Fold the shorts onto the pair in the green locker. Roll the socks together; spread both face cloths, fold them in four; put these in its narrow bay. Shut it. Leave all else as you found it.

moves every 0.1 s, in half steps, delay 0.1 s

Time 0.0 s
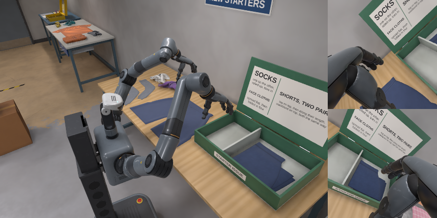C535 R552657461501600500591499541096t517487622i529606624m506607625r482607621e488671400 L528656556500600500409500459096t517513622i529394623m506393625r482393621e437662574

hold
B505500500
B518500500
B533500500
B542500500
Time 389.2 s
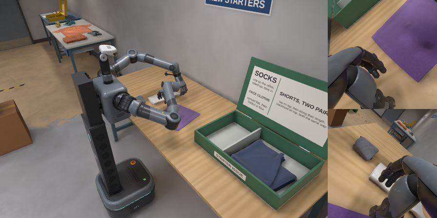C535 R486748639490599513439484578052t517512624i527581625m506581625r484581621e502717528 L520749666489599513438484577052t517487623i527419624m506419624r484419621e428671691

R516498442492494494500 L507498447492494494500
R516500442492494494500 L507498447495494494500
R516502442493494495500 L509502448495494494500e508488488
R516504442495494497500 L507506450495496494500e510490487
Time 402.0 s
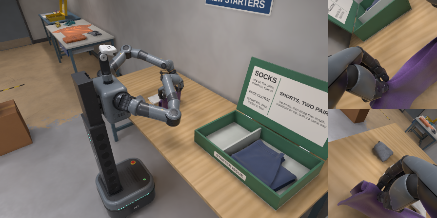C535 R487736625500600499429501570001t515542621i525560625m506559625r487554621e504707525 L516737657500600500429500570000t517457622i525441625m506442625r487448621e417664696

hold
hold
hold
hold
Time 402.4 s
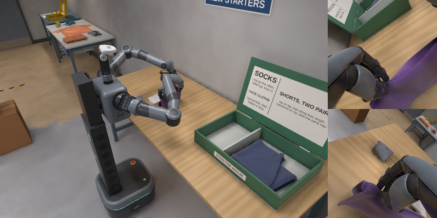C535 R487736625500600499429501570001t515542621i525560625m506559625r487554621e504707525 L516737657500600500429500570000t517457622i525441625m506442625r487448621e417664696

hold
R495506504501500502500 L497504505
R494514508 L494512508501500502500
R492524509505500503500 L494524508504500505500
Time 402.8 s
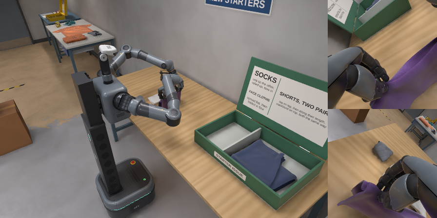C535 R487737626499600500429500570001t515542621i525560625m506559625r487554621e504708525 L515737657500600500429500570000t517457622i525441625m506442625r487448621e417664697

R492530506507500505500 L495532507505500506500
R502534496508500506500 L503532497506498508500e520500486
R512532487508500506500 L512530487508500506500e530498477
R519530482508500506500e487506469 L519528479508500506500
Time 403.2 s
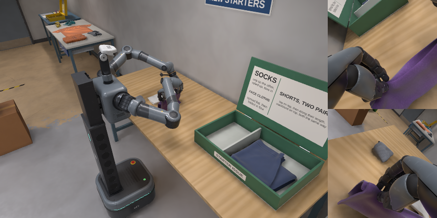C535 R486743627496600505429494570001t515542621i525560625m506559625r487554621e502712522 L515744658495600504429494570000t517457622i525441625m506442625r487449621e421665694

R520528478506500508500 L520528478508500506500
R520526478506500508500 L519526479508500506500
R522524479506500508500 L520524480506500508500m500513494
R523524478506500508500 L522522479506500508500
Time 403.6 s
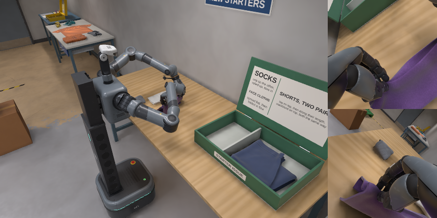C535 R490749622490599510429486569001t515543621i525560625m506560625r487554621e499714516 L519750654490599510429486569000t517457622i525441625m506443625r487449621e429667688

R523524478506500508500 L525522477508500506500
R522522476506500508500 L523522475508500506500
R523520475507500505500 L522522476507500505500
R522522476507500505500 L523520478507500505500r500501500
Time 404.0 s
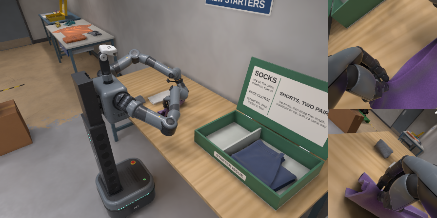C535 R495754618485598515430479568001t515543621i525560625m506560625r487554621e496716511 L524755649484598515430479569000t517458622i525441625m506443625r487448621e437671681

R523522478506500508500 L523520478508500506500t506465479
R525522477506500508500 L525520477508500506500e534518453
R526520475506500508500 L526520475508500506500
R525518474506500508500 L526518475508500506500
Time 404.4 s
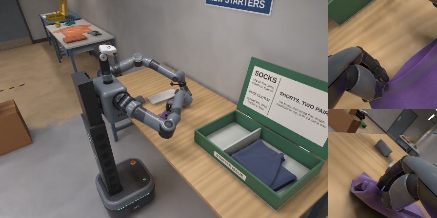C535 R500758613480596520431472567001t515543621i525561625m506560625r487554621e493718509 L529759644480596520432472567000t517458622i525441625m506443625r487449621e444676672

R525516474506500508500 L525516474506500508500
R525516474505500506500 L525514474506500508500
R525514474505500506500 L526514475507500505500
R525514474505500506500 L528512474507500505500
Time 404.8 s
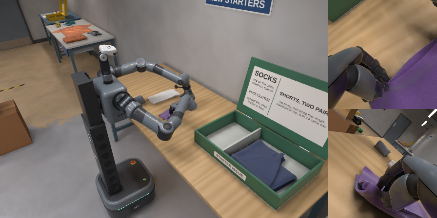C535 R506762608475594524433465566001t515543621i525561625m506560625r487554621e491720507 L534763639474594524433465566000t517458622i525442625m506443625r487449621e449684660

R526512475505500506500e497500497 L528510474507500505500
R519508482504500505500 L522506479505502503500
R512504487503500503500 L511506485504502502500
R506502492 L498512488503502503500e501542467
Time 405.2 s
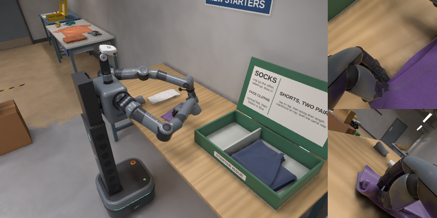C535 R510764603471592528435460564001t515543621i525561625m506560625r487554621e491720506 L539764634472592528435460565000t517458622i525442625m506443625r487449621e452693643

R505502496m500486493 L496506495501500502500e498542504
L500500506e500528516
L502496509502498499500
L501498502
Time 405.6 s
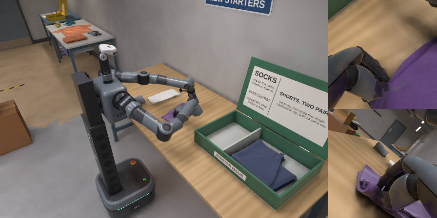C535 R511764602471591528435460564001t515543621i525561625m506560625r487554621e491721506 L539765633471591528435459564000t517458622i525442625m506443625r487449621e452699644

hold
hold
hold
hold
R499498498503500500500t507529484i498477490m500487494 Lt505468482i498523489m500511494r500499500
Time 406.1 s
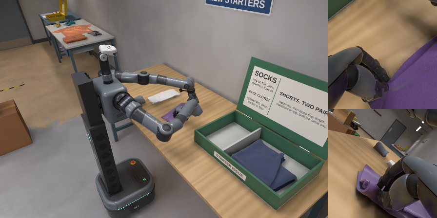C535 R511764602471591528435460564001t515543621i525561625m506560625r487554621e491721506 L539765633471591529435459564000t517458622i525442625m506443625r487449621e452699644

R500494497t504515494i499485495m500492496r500502500 Lt503483493i499513495m500505497r500495500
Rt502497501i500495498m500498498r500505500 Lt501502500i500502499m500499499r499492500
Rt502490502i500499499m500500499r499506500 Lt500509502i500498500m500497500r499491500
Rt502490502 Lt500509502
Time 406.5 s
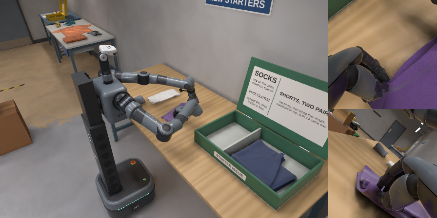C535 R511763602471591529435459564005t515538622i525560625m506560624r486558621e491720506 L539765633471591529435459564004t517461623i525441625m506441625r486442621e452699644

Rt502492502 Lt500508501i500498500m500498500
Rt501497501 Lt500503500m500499500
Rt500500501 Lt500500499
Lt500499500
Rt500502499 Lt500499500
Rt500501499
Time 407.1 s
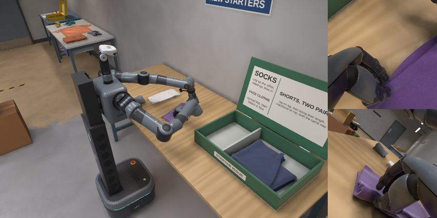C535 R511763602471591529435459564011t517533624i525560624m506560624r486560621e491720506 L539765633471591529435459564012t517467624i525439625m506439625r486439621e452699644

Rt500497499i500504500m500504500r500504500 L500498500497500497500t500505500i500495500m500495500r500495500
R502498499t500495500i500505500m500505500r500505500 L502494499492500494500
R503494497497500500500m500505500 L502492499488500489500t500504500i500497500r500497500
R505492496t500492500i501508500m500508500r499507500 L502492499487500488500t500507500i501494500m500494500r499494500
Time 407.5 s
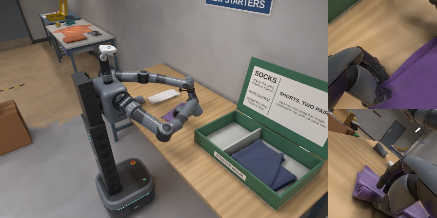C535 R512763602471591529435459564019t517529623i525564624m506565624r486565621e491720506 L540764633475594525433465566021t517472624i525435625m506435625r486435621e450700654

R505492493t500496500i500504500m500504500r500504500 L502492499486500486500t500503500i500496500m500497500r500496500
R506492492499500498500t500492500i501508500m500508500r499508500 L502492499484500484500t500508500i501492500m500492500r499492500
R506490492496500495500t500497500i500503500m500503500r500503500 L500490500483500483500t500502500i500498500m500497500r500498500
R506484495494500492500t500492500i501508500m500507500r499508500 L500484500483500483500t500507500i501494500m500493500r499494500
